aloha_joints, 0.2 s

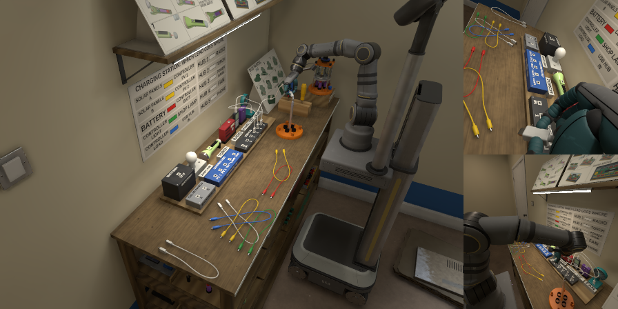R joints 70 13 54 101 27 74 -79, 415 -33 271, -20 9 -97, 54 84 -3, 3, tips 13 27 90, 15 48 92, 5 38 53. Torso joints 572. Base. Camera -20 1409 1002, 38 -71 -60, -88 -47 0
[1.228, 0.235, 0.934, 1.762, 0.479, 1.298, -1.377, 0.04, 0.013, 0.027, 0.090, 0.015, 0.048, 0.092, 0.005, 0.038, 0.053, 0.572, 0.000, 0.000, 0.000]

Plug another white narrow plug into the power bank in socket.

[1.227, 0.234, 0.935, 1.762, 0.479, 1.297, -1.376, 0.00, 0.014, 0.033, 0.087, 0.016, 0.041, 0.088, 0.005, 0.037, 0.053, 0.572, 0.000, -0.045, 0.000]
